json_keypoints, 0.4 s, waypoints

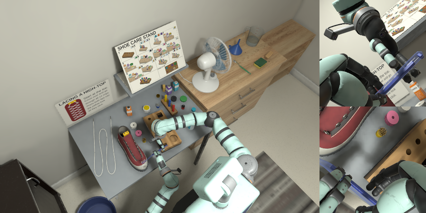R 475 -49 151, -65 7 -76, 74 -19 -65, 29, tips 13 19 105, 17 60 105, 3 60 105. L 473 0 146, 82 -18 -54, -55 -3 -83, 5, tips 13 -27 104, 19 -45 105, 5 -45 105. Base. Camera 42 364 1505, 42 -36 -83, -62 -78 3
{"right": {"points": [552.4, -56.6, 242.4, 456.8, -44.2, 166.9, 492.7, -53.3, 135.5], "thumb": [13.0, 18.8, 104.5], "index": [17.4, 59.7, 105.0], "middle": [3.0, 60.1, 104.8]}, "left": {"points": [374.8, 21.9, 210.3, 466.5, -0.5, 135.2, 480.4, 0.3, 156.1], "thumb": [13.3, -27.4, 104.0], "index": [18.8, -45.4, 105.0], "middle": [4.7, -45.0, 105.1]}, "base": [0.0, 0.0, 0.000]}

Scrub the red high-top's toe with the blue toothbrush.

{"right": {"points": [552.9, -57.3, 241.5, 459.2, -45.7, 164.4, 491.0, -53.7, 136.5], "thumb": [13.0, 23.8, 104.5], "index": [17.4, 55.7, 105.0], "middle": [3.0, 56.1, 104.8]}, "left": {"points": [374.8, 22.1, 210.3, 468.0, -0.1, 137.3, 479.0, 0.5, 153.9], "thumb": [14.7, -46.5, 96.9], "index": [17.3, -35.2, 100.8], "middle": [4.3, -36.6, 100.7]}}
